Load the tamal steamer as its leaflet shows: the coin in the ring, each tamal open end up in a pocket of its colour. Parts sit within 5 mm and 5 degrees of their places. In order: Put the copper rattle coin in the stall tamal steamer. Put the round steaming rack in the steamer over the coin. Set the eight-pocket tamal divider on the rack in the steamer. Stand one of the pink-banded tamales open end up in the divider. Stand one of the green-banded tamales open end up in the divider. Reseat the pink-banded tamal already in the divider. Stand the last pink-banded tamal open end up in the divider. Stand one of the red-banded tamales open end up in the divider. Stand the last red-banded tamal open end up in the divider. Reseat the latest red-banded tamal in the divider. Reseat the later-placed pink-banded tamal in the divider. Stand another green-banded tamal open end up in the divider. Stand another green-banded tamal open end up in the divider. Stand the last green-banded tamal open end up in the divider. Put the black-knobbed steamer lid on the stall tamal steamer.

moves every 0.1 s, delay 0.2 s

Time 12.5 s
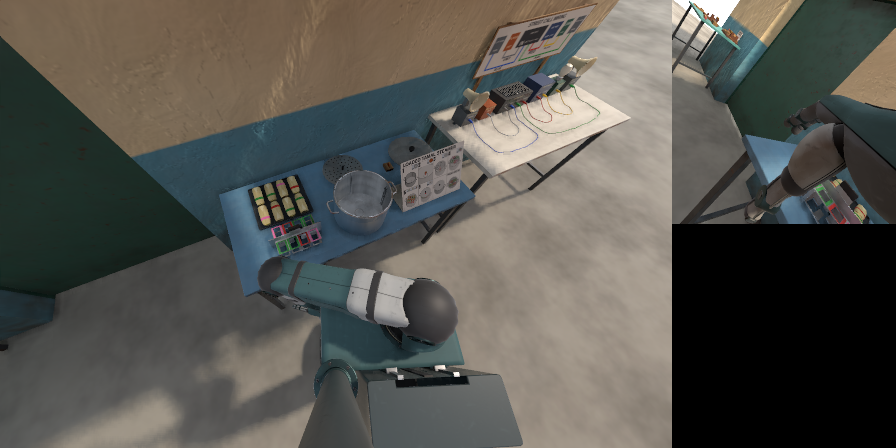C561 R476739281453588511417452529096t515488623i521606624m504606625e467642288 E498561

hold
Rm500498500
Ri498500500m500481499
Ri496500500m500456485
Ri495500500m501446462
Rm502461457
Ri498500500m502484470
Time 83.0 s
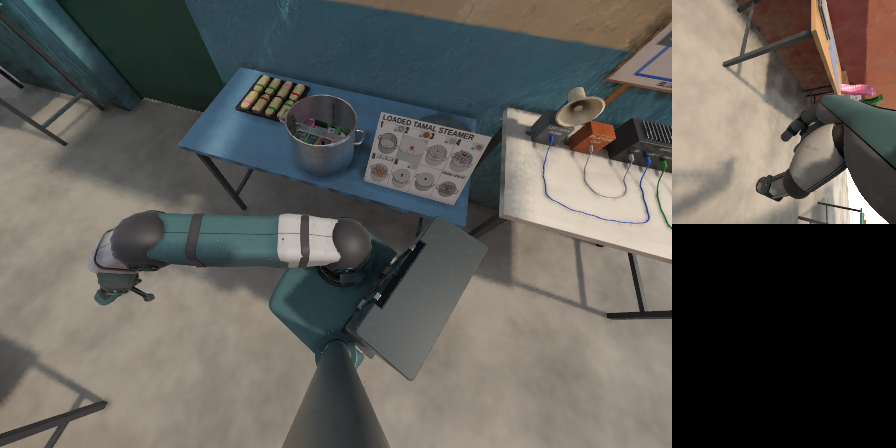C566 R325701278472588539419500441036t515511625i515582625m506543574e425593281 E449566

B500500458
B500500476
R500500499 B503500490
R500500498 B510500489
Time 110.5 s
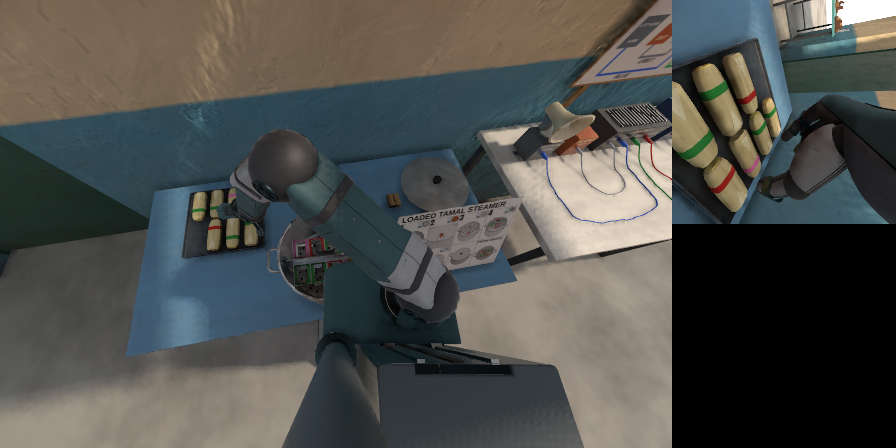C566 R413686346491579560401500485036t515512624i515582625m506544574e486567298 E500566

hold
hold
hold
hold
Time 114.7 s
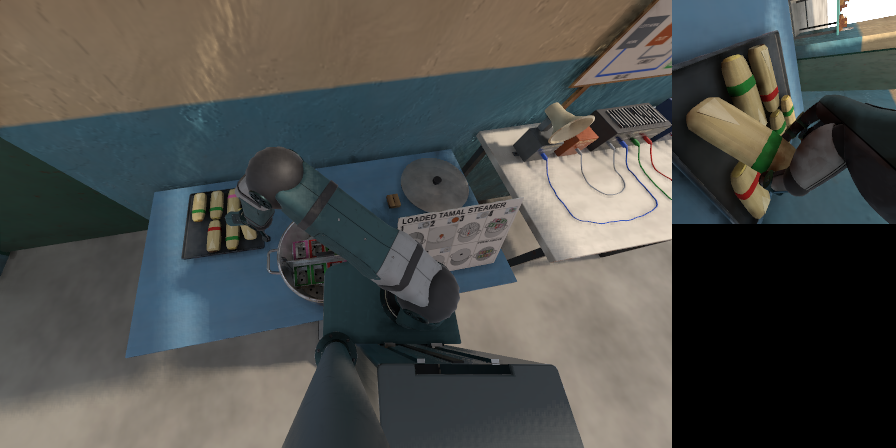C566 R413701347491579561401500485026t515518625i516575625m506544566e481577302 E500566

R517475503489511499500
R520478503487513499500
R520479504487514499500
R519480504488514500500
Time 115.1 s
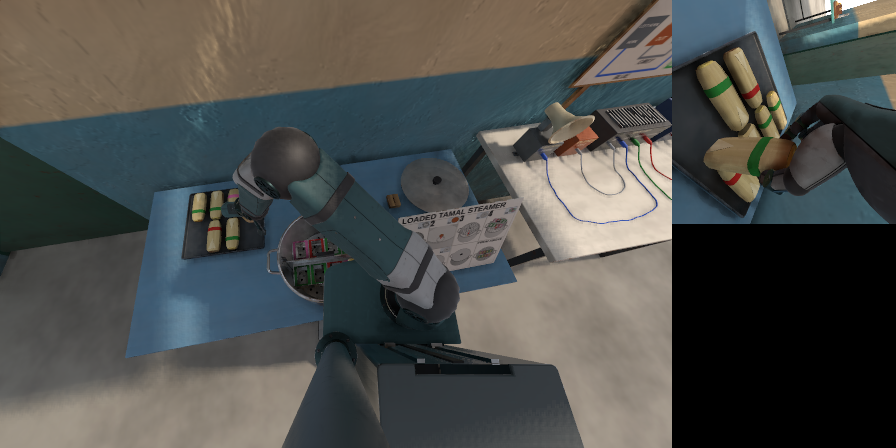C566 R417687348496584553400499494025t516519624i515575625m506544566e487566300 E500566

R519481504488514501500
R519481504488515502500
R518482504489515502500
R518482504489515502500
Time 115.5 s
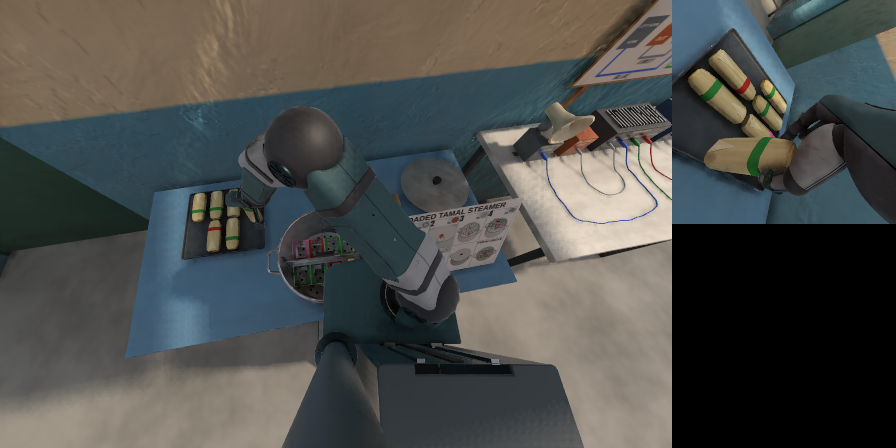C566 R424680348504592539401500511025t516519624i515574626m506544566e494558299 E500566

R518483504490516503500
R517483504490516504500
R517484504491516504500t499506499i501494499
R517485504491516504500
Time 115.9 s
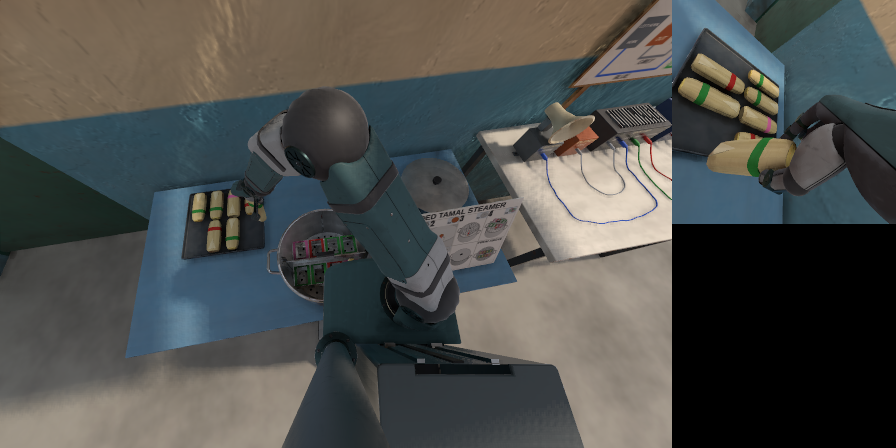C566 R432673349508597522406500533025t516519624i515574626m506544566e501551298 E500566

R516485503492515505500
R517485503492516505500
R517485503492516506500
R517485502493516506500
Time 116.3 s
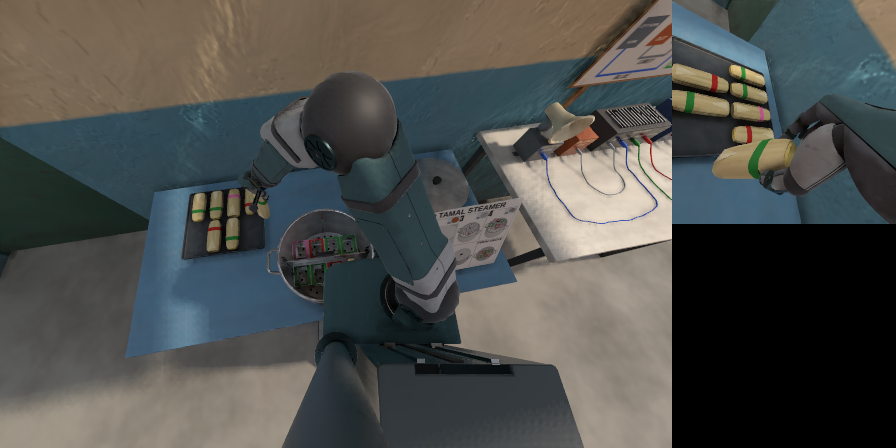C566 R439666349504600506417499556025t515519624i516574625m506544566e508546296 E500566

R517485503493516506500
R517485503493516507500
R518485502494516507500
R518485502495516508500
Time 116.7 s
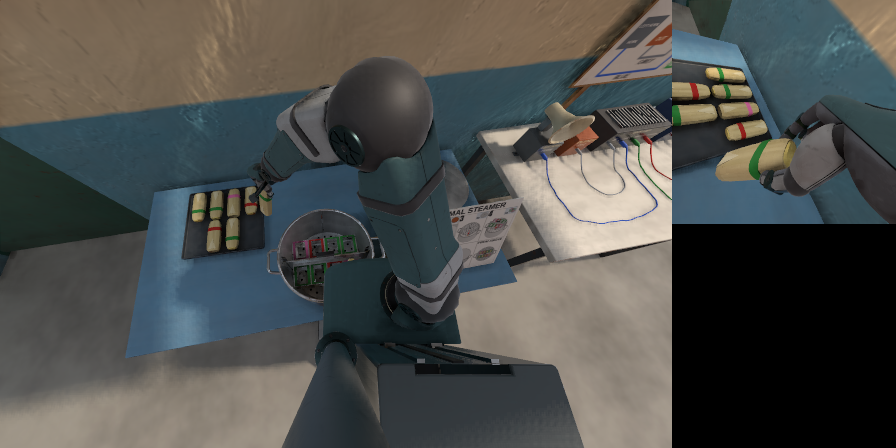C566 R445660350496600497431499572025t515519624i516574625m506544566e514542293 E500566

R518485502495515508500
R519485502495516509500
R519484502495516509500
R519484502496515510500
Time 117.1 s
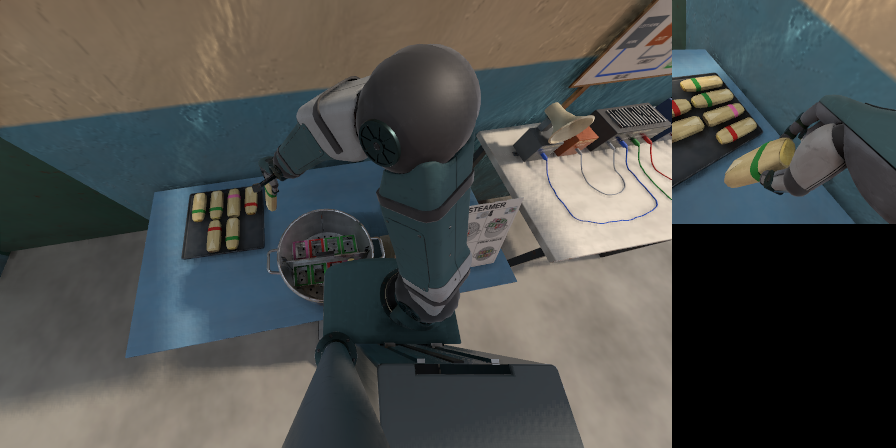C566 R452653350481598490452500587024t515519624i516574625m506544566e521538290 E500566

R520484502497515510500
R520484501497515510500
R521483501497515511500
R521483501498514511500
